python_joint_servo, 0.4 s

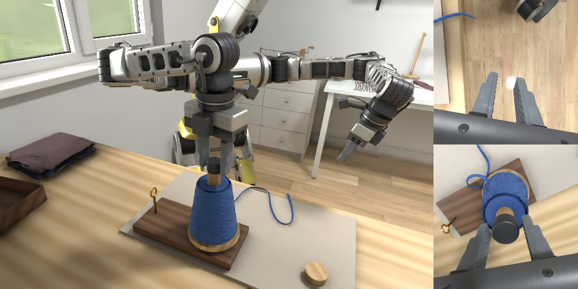R joints 109 30 -94 66 103 -102 94, 540 -200 216, 0 0 -100, 84 54 0, 42. L joints 101 43 -98 82 116 -96 71, 458 213 122, -28 -18 -94, -53 85 0, 23. Torso joints 274. Base. Camera 974 -346 495, -84 29 -46, 32 95 2
right.servo_j([1.898, 0.524, -1.639, 1.155, 1.795, -1.773, 1.642])
right.gripper.move(0.042)
left.servo_j([1.755, 0.755, -1.719, 1.430, 2.025, -1.680, 1.241])
left.gripper.move(0.023)
torso.move(0.274)
base.move(0.000, 0.000, 0.000)

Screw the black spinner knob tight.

right.servo_j([1.867, 0.525, -1.586, 1.159, 1.756, -1.795, 0.770])
left.servo_j([1.753, 0.756, -1.720, 1.431, 2.024, -1.678, 1.241])
torso.move(0.275)
